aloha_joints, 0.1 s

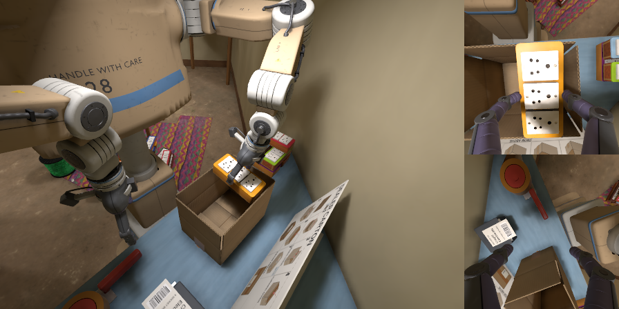R joints 101 12 -110 127 -69 -2 48, 261 -137 262, 0 0 -100, -91 42 0, 95, tips 0 -56 146, 0 55 146. L joints 98 17 -115 94 -69 18 78, 342 175 245, -22 -1 -97, -3 100 0, 66, tips 0 41 146, 0 -41 146. Torso joints 722. Base. Camera 588 -173 741, -45 55 -70, 73 68 7
[1.706, 0.292, -2.014, 1.636, -1.206, 0.320, 1.360, 0.52, 0.000, 0.041, 0.146, 0.000, -0.041, 0.146, 1.762, 0.210, -1.926, 2.221, -1.213, -0.035, 0.832, 0.75, 0.000, -0.056, 0.146, 0.000, 0.055, 0.146, 0.722, 0.000, 0.000, 0.000]

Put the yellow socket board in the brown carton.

[1.618, 0.294, -2.041, 1.630, -1.146, 0.194, 1.364, 0.40, 0.000, 0.018, 0.142, 0.000, -0.010, 0.139, 1.762, 0.211, -1.926, 2.221, -1.212, -0.036, 0.832, 0.75, 0.000, -0.056, 0.146, 0.000, 0.056, 0.146, 0.722, 0.000, 0.000, 0.000]
